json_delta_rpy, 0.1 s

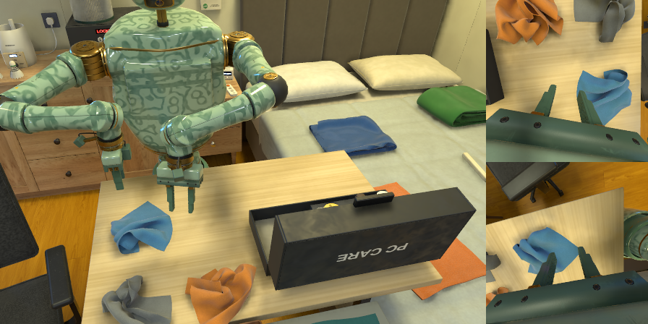R 408 -179 128, 1 -1 -100, -100 1 -1, 41. L 553 -15 123, 22 -8 -97, -33 -94 0, 41. Base. Camera 1301 -11 811, -79 17 -59, 21 98 0

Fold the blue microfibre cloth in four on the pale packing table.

{"right": {"position": {"x": 0.3, "y": 5.0, "z": -5.8}, "rotation": {"roll": -0.1, "pitch": 0.3, "yaw": -3.3}}, "left": {"position": {"x": 0.4, "y": -12.4, "z": -7.0}, "rotation": {"roll": 0.1, "pitch": 0.3, "yaw": -0.5}}}
